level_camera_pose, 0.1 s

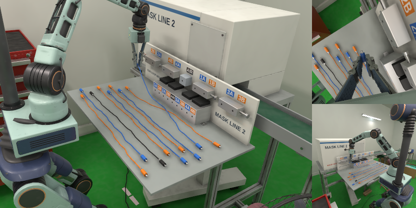R -70 534 1425, -3 100 9, 95 0 33, 12. Base. Camera 696, 2 48 88, 100 -5 0
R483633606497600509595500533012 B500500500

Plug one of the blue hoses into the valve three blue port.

R486625599499600509599500516000
